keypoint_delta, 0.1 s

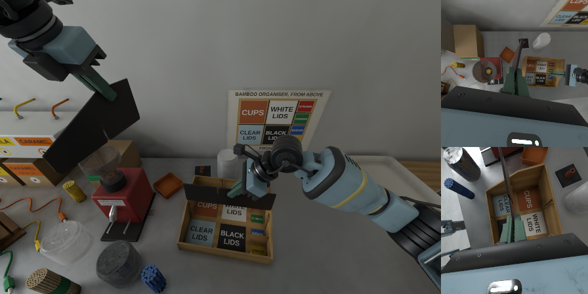R 36 417 308, -57 82 8, 14 0 99, 4. L -239 123 340, 13 87 47, 96 0 -27, 4. Base. Head 1 38. Camera 607, 0 62 79, 100 0 0

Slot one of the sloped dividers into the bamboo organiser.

R500503500500500496501499504 L500500500504500498496499501 B500500500
